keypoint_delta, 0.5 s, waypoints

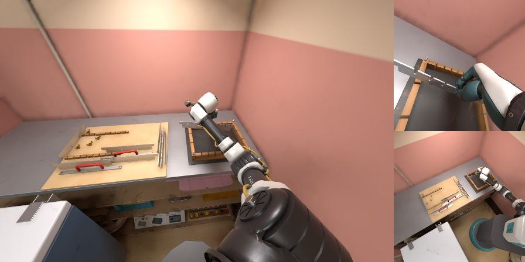R 69 487 667, 2 100 4, 21 -4 98, 0, tips 15 38 125, 23 51 126, 6 54 124, -10 42 58, -21 41 52. Base. Head -45 38. Camera 630, 1 64 77, 100 -2 0

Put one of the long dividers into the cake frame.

R555531526502501506497500507t500510497i500500499m499498499r500500500l501500500 B500500500
